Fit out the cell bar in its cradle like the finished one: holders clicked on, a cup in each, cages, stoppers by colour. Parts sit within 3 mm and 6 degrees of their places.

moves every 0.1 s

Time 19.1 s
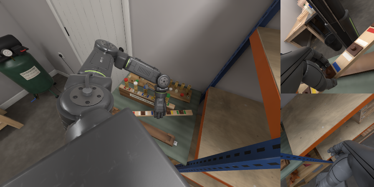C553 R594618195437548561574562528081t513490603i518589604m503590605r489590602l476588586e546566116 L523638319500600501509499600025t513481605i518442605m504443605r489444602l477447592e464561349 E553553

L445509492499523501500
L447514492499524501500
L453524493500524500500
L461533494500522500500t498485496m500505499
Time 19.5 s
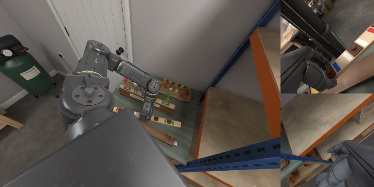C553 R594618195437548561574562528081t513490603i518589604m503590605r489590602l476588586e547566116 L506644317501600501536499593025t513481605i518442605m504443605r489444602l477447592e456561348 E553553

L475540496500518500500
L487541498500513501500e518517500
L496535499e519513501
L499526500e515511500
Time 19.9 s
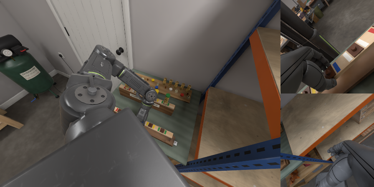C553 R594618195437548561574562528081t513490603i518589604m503590605r489590602l476588586e546566116 L501657316500600500549500587025t512481605i518442605m503443606r489444602l477447592e460566347 E553553

L500514500
hold
hold
hold
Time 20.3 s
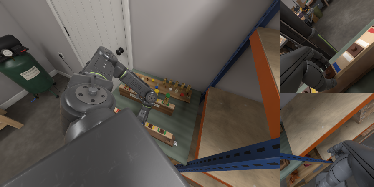C553 R594618195437548561574562528081t513490603i518589604m503590605r489590602l476588586e546566116 L501660316500600500549500587025t512481605i518442605m503443606r489444602l477447592e462568347 E553553

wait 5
L498499499t500485496m500505498
hold
hold
hold
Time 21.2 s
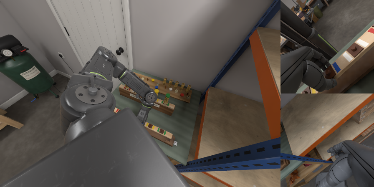C553 R594618195437548561574562528081t513490603i518589604m503590605r489590602l476588586e546566116 L501659316500600500549500587025t512481605i518442605m503443605r489444602l477447592e461568347 E553553

L499502499505501498500
L498504499511502497500
L497506499516502496500
L497506499516502495500
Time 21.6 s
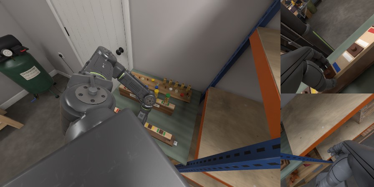C553 R594618195437548561574562528081t513490603i518589604m503590605r489590602l476588586e546566116 L500661316503599513551487585025t512481605i518442605m503443605r489444602l477447592e461568347 E553553

L497507499511501496500
L498508499
L499508500
L500508500
